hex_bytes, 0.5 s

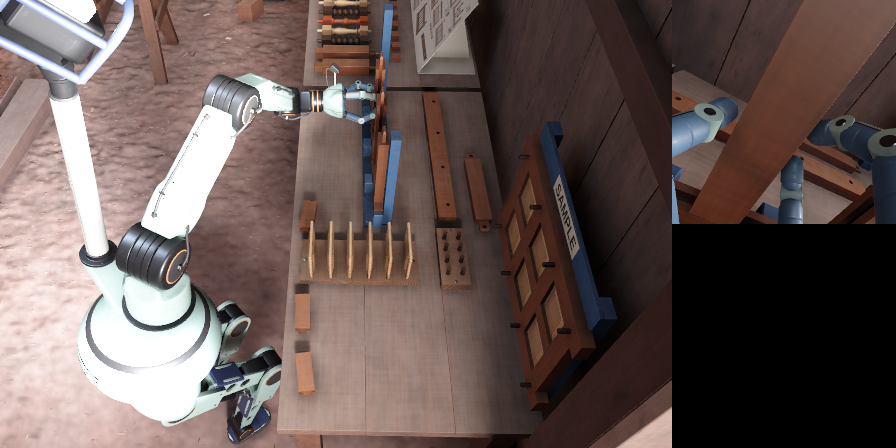R 113 1124 1246, 100 -1 3, 3 -1 -100, 48, tips 0 -46 146, 17 18 143, -18 18 143. Base. Camera 1289, 0 81 59, 100 0 0

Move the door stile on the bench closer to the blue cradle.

7FE7F57318008008008028008648048427F18157CC7E9812800800800
